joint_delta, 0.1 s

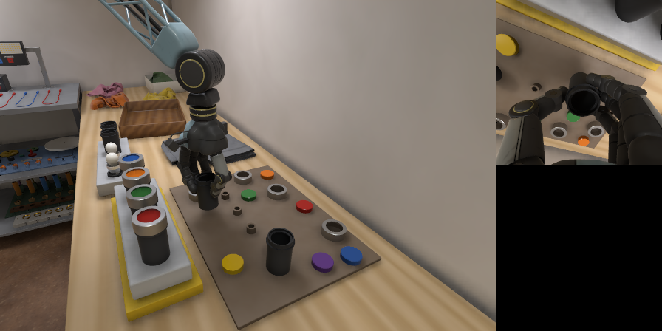R joints -1 57 -58 119 -110 -49 28, 467 -391 907, 0 0 -100, 62 78 0, 45, tips 0 -30 174, 30 20 176, 0 39 179, -30 23 176. Torso joints 583. Camera -123 -554 1279, 88 9 -46, 11 -99 2

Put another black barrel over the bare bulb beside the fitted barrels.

R447459465512449483509485t500530488i500492497m500468491r500486495
